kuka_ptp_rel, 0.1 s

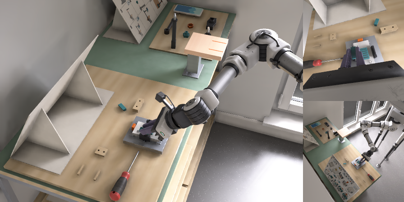R joints 51 87 -101 123 -148 73 84, 799 68 930, 75 -1 -66, -2 -100 0, 14. Torso joints 678. Base. Camera 500 813 1841, 25 -67 -70, -94 -34 0

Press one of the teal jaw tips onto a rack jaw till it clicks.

GRIP(0.0)
